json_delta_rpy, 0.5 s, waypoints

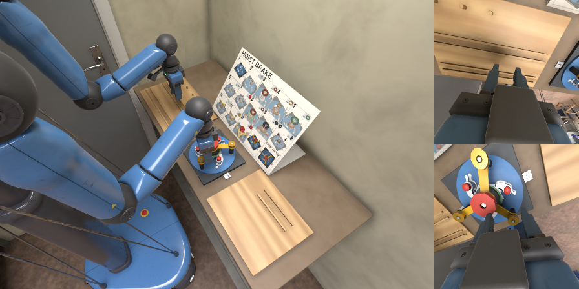R 414 -87 97, 5 2 -100, -27 -96 -3, 60. L 452 243 106, 0 -1 -100, 1 -100 1, 34. Base. Camera 210 -524 790, 30 52 -80, 86 -51 -1

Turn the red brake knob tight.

{"right": {"position": {"x": 38.0, "y": 22.3, "z": -4.5}, "rotation": {"roll": -2.7, "pitch": 3.4, "yaw": 0.7}}, "left": {"position": {"x": 0.5, "y": -0.9, "z": -0.2}, "rotation": {"roll": 0.1, "pitch": 0.0, "yaw": 0.0}}, "base": {"forward": -0.8, "left": -0.2, "turn_left": 0.0}}
